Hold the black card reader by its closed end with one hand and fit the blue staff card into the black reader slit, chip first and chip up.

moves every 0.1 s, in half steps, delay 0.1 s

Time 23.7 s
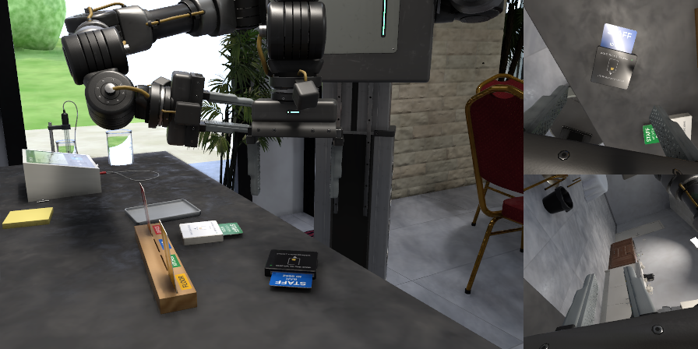C514 R498521437596514524516402493032e421487486 L514545402500600500401500515098e568454423

hold
hold
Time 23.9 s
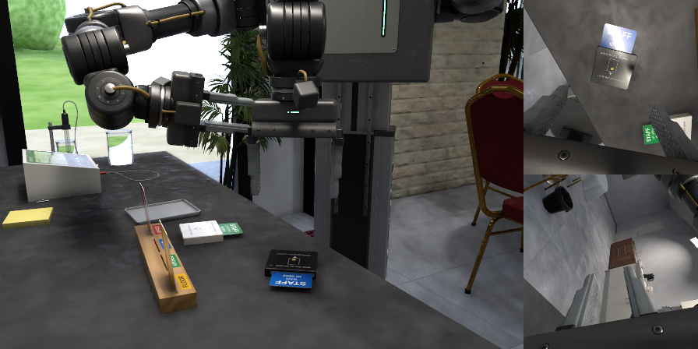C514 R498521437596514524516402493032e421487486 L514545402500600500401500515098e568454423

done
